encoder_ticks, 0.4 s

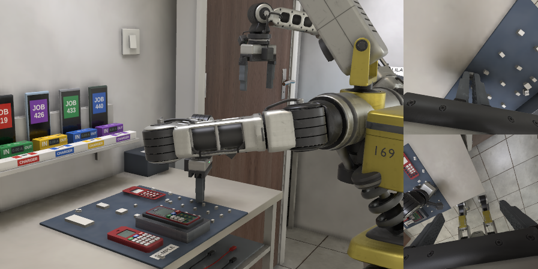R joints 134 17 -102 83 -49 98 -116, 401 -44 332, 0 0 -100, 0 -100 0, 110. L joints 78 43 -86 107 80 -88 -81, 420 163 22, 0 0 -100, -58 82 0, 8. Torso joints 288. Base. Camera -486 1020 466, 71 -67 -20, -68 -73 2
3572,2244,885,2988,1491,3159,724,110,2930,2540,1069,3266,2959,1041,1126,8,288,0,0,2048

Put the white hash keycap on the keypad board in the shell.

3572,2243,885,2989,1491,3159,724,110,2932,2540,1070,3267,2961,1039,1126,5,288,0,0,2048
